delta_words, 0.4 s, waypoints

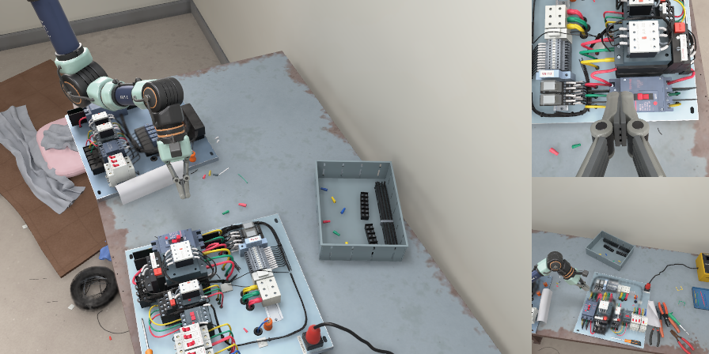R -184 956 802, 18 82 -54, -95 0 -31, 0. Base. Camera 1943, 1 75 67, 100 -1 0

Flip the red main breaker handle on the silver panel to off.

R down 76 near 6 tipaway 0 open 1 B500500500
